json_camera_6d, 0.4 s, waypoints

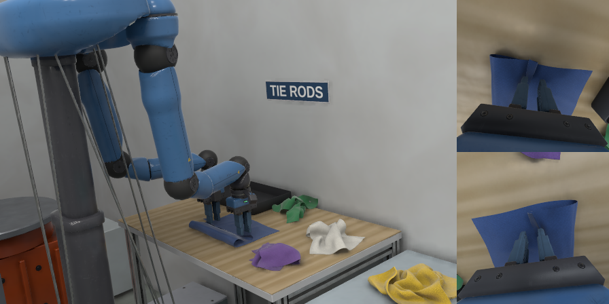R 53 268 1824, 10 97 21, -80 20 -56, 22. L -56 246 1969, 9 97 22, 79 -20 57, 22. Base. Camera 1544, -9 -97 -22
{"right": {"position": [0.053, 0.268, 1.824], "rotation": [0.592, 0.116, -0.798, -0.800, 0.202, -0.564], "gripper": 0.022}, "left": {"position": [-0.056, 0.246, 1.969], "rotation": [-0.600, -0.122, 0.791, 0.795, -0.203, 0.572], "gripper": 0.022}, "base": [0.000, 0.000, 0.000]}

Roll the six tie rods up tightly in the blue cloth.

{"right": {"position": [0.051, 0.243, 1.818], "rotation": [0.590, 0.109, -0.800, -0.801, 0.202, -0.563], "gripper": 0.034}, "left": {"position": [-0.053, 0.222, 1.964], "rotation": [-0.603, -0.123, 0.788, 0.793, -0.202, 0.575], "gripper": 0.035}, "base": [0.000, 0.000, 0.000]}
